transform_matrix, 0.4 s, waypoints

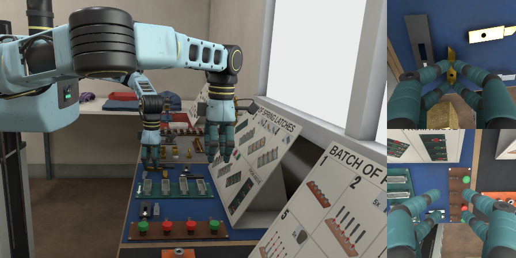R 508 -195 190, 0 0 -100, 0 -100 0, 29, tips 19 -23 131, 19 23 131, -19 23 131, -19 -23 131. L 340 173 25, 0 0 -100, -16 -99 0, 1, tips 19 8 130, 19 -9 130, -19 -8 130, -19 9 130. Base. Camera 371 -888 419, 11 97 -24, 99 -10 4
right matrix: 1.000 -0.001 -0.005 0.508 -0.001 -1.000 -0.001 -0.195 -0.005 0.001 -1.000 0.190; gripper: 0.029; thumb: 0.019 -0.023 0.131; index: 0.019 0.023 0.131; middle: -0.019 0.023 0.131; ring: -0.019 -0.023 0.131
left matrix: 0.986 -0.164 0.000 0.340 -0.164 -0.986 0.002 0.173 0.000 -0.002 -1.000 0.025; gripper: 0.001; thumb: 0.019 0.008 0.130; index: 0.019 -0.009 0.130; middle: -0.019 -0.008 0.130; ring: -0.019 0.009 0.130
base: 0.000 0.000 0.000

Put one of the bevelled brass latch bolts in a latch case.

right thumb: 0.019 -0.022 0.131; index: 0.019 0.022 0.131; middle: -0.019 0.022 0.131; ring: -0.019 -0.022 0.131
left matrix: 0.986 -0.164 0.000 0.340 -0.164 -0.986 0.002 0.173 -0.001 -0.002 -1.000 0.033; gripper: 0.000; thumb: 0.019 0.002 0.128; index: 0.019 0.002 0.125; middle: -0.019 0.003 0.125; ring: -0.019 -0.001 0.125
